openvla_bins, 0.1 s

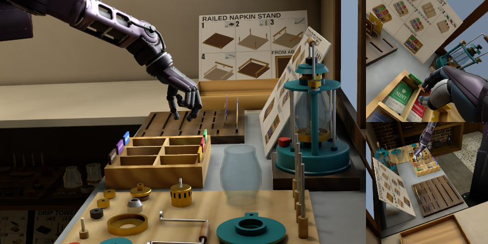R 1 -15 1407, -1 98 22, 99 4 -13, 18, tips 13 24 104, 20 55 106, 5 54 106, -8 34 55, -18 32 50. Base. Camera 1263, -6 -97 -24

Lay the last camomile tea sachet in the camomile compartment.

137 123 142 128 127 127 56 128 128 128 128 128 128 128 128 128 128 128 128 128 128 128 128 128 128
